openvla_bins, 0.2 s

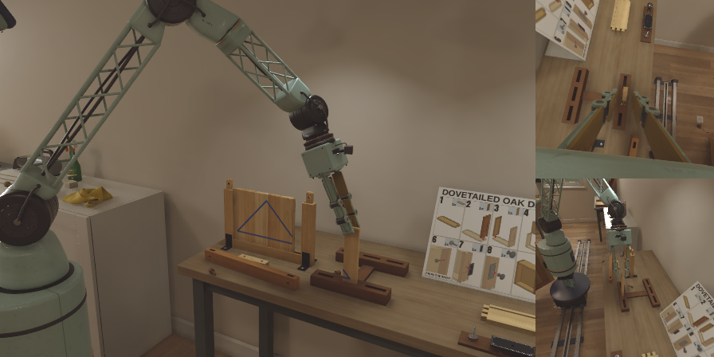R 235 130 1297, 35 94 3, -51 22 -83, 36. Base. Camera 673, 0 -97 -26

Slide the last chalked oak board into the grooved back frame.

128 128 128 128 128 128 2 128 128 128
